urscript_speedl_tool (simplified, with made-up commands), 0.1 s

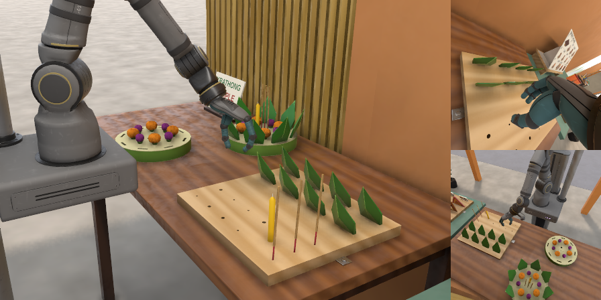R 30 391 1038, 2 100 -5, 91 -4 -42, 34, tips 13 16 105, 18 63 105, 3 63 105. Base. Camera 507, 0 36 93, 100 0 0

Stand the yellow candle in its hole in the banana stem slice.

speedl(in_tool([-0.202, 0.188, -0.014, 0.01, 0.03, 0.58]), a=5)
rq_move(146)
set_thumb([0.000, 0.000, 0.000])
set_index([0.000, 0.000, 0.000])
set_middle([0.000, 0.000, 0.000])
set_base([0.000, 0.000, 0.00])
